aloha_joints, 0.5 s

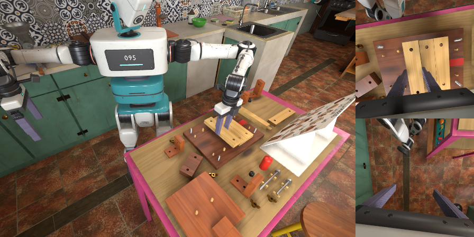R joints 100 85 -85 121 -82 102 -77, 340 -390 175, 0 0 -100, 92 40 0, 128. L joints 83 90 -85 121 88 -88 62, 337 410 84, 0 0 -100, -50 87 0, 49. Torso joints 383. Base. Camera 882 137 678, -73 8 -68, 9 100 1
[1.442, 1.566, -1.491, 2.120, 1.544, -1.530, 1.076, 0.38, 1.750, 1.488, -1.489, 2.113, -1.423, 1.787, -1.339, 1.00, 0.383, 0.000, 0.000, 0.000]

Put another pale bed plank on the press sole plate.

[1.416, 1.568, -1.509, 2.123, 1.521, -1.493, 1.079, 0.31, 1.750, 1.488, -1.489, 2.113, -1.423, 1.787, -1.339, 1.00, 0.383, 0.000, 0.000, 0.000]
